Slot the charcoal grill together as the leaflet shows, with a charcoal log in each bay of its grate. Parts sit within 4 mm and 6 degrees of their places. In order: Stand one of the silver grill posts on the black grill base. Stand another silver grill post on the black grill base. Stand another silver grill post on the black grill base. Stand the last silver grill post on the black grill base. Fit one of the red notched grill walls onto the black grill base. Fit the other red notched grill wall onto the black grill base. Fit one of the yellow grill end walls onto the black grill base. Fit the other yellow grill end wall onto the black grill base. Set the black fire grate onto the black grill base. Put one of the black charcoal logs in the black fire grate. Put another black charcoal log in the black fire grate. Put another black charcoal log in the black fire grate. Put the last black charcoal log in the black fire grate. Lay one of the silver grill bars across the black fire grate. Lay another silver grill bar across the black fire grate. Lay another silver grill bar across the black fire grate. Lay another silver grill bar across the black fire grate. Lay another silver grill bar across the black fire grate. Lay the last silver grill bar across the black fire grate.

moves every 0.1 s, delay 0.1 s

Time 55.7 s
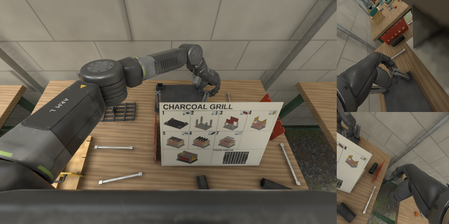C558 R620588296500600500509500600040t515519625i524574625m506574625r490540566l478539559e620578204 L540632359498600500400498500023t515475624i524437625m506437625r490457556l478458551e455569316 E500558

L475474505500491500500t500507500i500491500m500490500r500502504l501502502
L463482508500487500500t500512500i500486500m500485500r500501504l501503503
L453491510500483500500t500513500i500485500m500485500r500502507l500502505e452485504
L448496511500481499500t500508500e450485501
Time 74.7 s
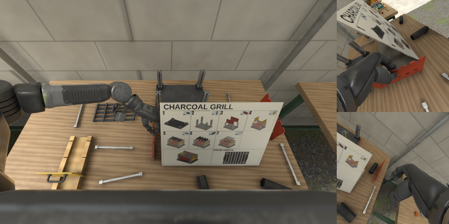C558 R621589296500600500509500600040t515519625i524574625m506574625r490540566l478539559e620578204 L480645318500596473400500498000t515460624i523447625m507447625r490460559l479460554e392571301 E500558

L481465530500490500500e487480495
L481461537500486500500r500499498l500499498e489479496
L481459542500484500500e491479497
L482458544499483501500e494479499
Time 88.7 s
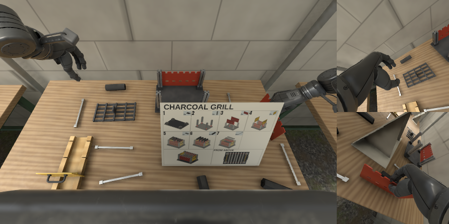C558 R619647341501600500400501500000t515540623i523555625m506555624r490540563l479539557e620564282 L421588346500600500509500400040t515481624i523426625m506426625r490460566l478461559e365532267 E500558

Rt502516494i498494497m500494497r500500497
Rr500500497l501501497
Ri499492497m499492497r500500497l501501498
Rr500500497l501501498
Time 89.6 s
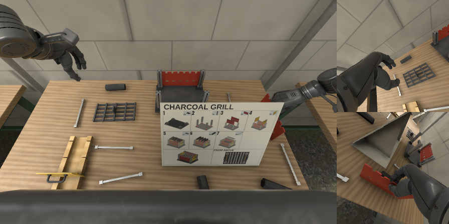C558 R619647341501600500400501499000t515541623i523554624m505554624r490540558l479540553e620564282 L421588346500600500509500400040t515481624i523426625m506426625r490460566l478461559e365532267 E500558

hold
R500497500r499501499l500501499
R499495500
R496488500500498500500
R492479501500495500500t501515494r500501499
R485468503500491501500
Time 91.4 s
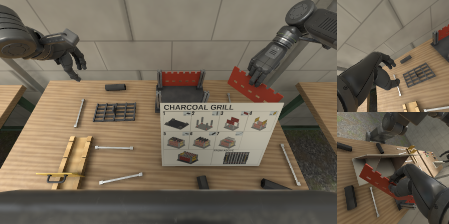C558 R579606351500600499427499431000t515541623i523554625m505554624r490543556l478542551e608546298 L421588345500600500509500400040t515481624i523426625m506426625r490460566l478461559e365532267 E500558

R467492507499487501500e473495520
R479494504500492500500
R490495501500496500500
R497497499
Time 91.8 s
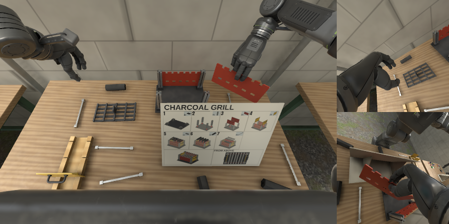C558 R565603354499600498441498419000t515541623i523554625m505554624r490543556l478542551e598545305 L422589345500600500509500400040t515481624i523426625m506426625r490460566l478461559e366532266 E500558

hold
hold
hold
hold
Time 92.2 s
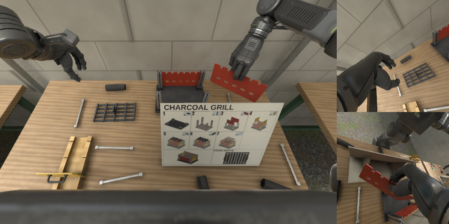C558 R564602355499600498442498418000t515541623i523554625m505554624r490543556l478542551e597545306 L421589345500600500509500400040t515481624i523426625m506426625r490460566l478461559e365532266 E500558

B499499503
Rt500514495 B497497512
B494493525
B491488538
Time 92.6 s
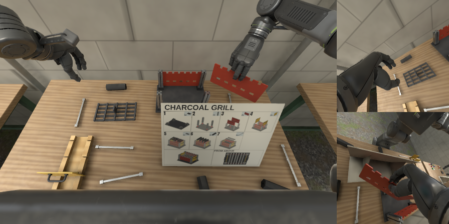C558 R564603354499600498442498418000t515541623i523554625m505554624r490543556l478542551e597545306 L422589345500600500509500400040t515481624i523426625m506426625r490460566l478461559e366532266 E500558

B488485550
B486482559
B484480566
B483478572
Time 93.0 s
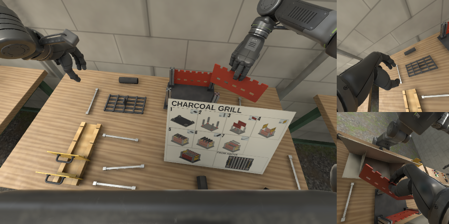C558 R564602354499600498442498418000t515541623i523554624m505554624r490543556l478542551e598545306 L422589345500600500509500400040t515481624i523426625m506426625r490460566l478461559e366532266 E500558

B483477575
B483477575
B483477575
Rt500515494m500491495 L501499499 B484479570
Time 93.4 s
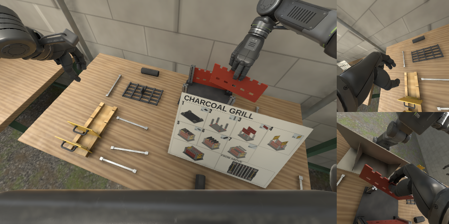C558 R564602355499600498442498418000t515541623i523554624m505554624r490543556l478542551e597545306 L422589346500600500509500400040t515481624i523426625m506426625r490460566l478461559e366532267 E500558

B485481563
B487484553
B490486544
B492490532
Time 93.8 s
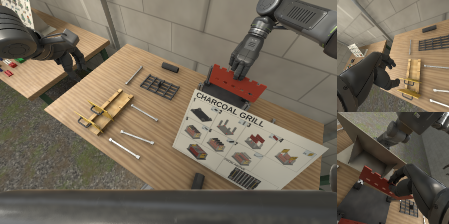C558 R564603355499600498442498418000t514540623i523554624m506553624r490543556l478542551e597545307 L421589346500600500509500400040t515481624i523426625m506426625r490460566l478461559e365532267 E500558

B495495519
Rt502516494
hold
hold
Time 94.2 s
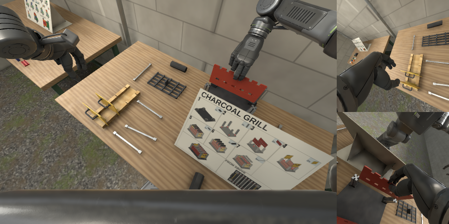C558 R564603355499600498442498418000t514540623i523554624m506553624r490543556l478542551e596545307 L421588346500600500509500400040t515481624i523426625m506426625r490460566l478461559e365532267 E500558

hold
hold
hold
hold
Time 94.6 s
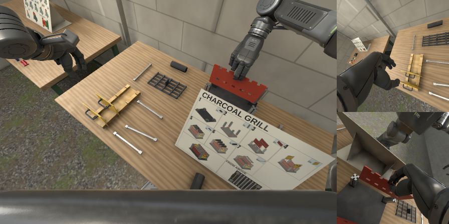C558 R564603355499600498442498418000t514540623i523554624m506553624r490543556l478542551e597545306 L422589345500600500509500400040t515481624i523426625m506426625r490460566l478461559e366532266 E500558

hold
hold
R501499498
R502501497
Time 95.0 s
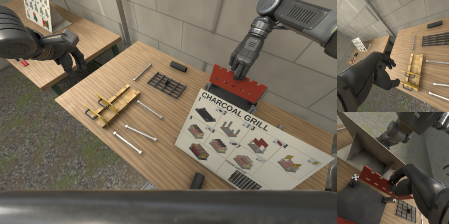C558 R564603355499600498442498418000t514540623i523554624m506553624r490543556l478542551e597545306 L421589345500600500509500400040t515481624i523426625m506426625r490460566l478461559e365532266 E500558

R504503497
R504504497501501500500
R503503497t503516493
R502501498
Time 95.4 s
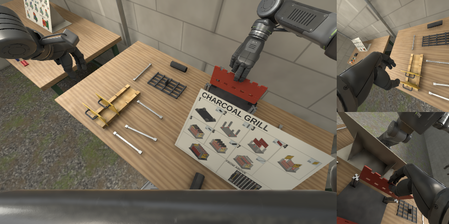C558 R565605354499600498442498419000t514540623i523554624m506553624r490543556l478542551e599546305 L421589345500600500509500400040t515481624i523426625m506426625r490460566l478461559e365532266 E500558

hold
R500498499
hold
hold
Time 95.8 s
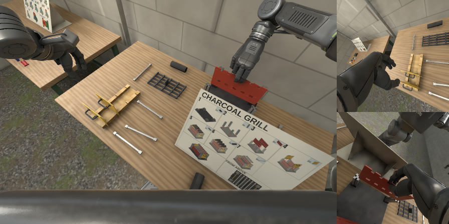C558 R566605354499600499441498419000t514540623i523554624m506553624r490543556l478542551e599546305 L421589345500600500509500400040t515481624i523426625m506426625r490460566l478461559e365532266 E500558

hold
hold
hold
R501497498
